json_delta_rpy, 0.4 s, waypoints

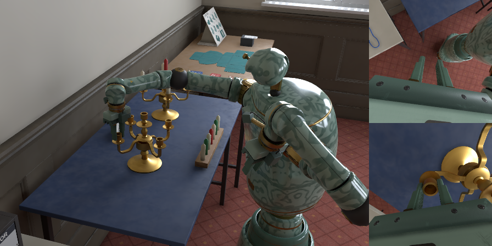R 656 -267 181, -1 1 -100, -79 -61 0, 30. L 334 352 383, 14 -41 -90, -94 -34 1, 26. Base. Camera 747 1217 985, -22 -87 -45, -97 23 3

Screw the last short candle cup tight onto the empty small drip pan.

{"right": {"position": {"x": 0.8, "y": 0.2, "z": -0.7}, "rotation": {"roll": -0.8, "pitch": -0.6, "yaw": -54.4}, "grip": 0.00}, "left": {"position": {"x": 0.8, "y": -0.1, "z": -0.2}}, "base": {"forward": -0.1, "left": 0.0, "turn_left": 0.0}}
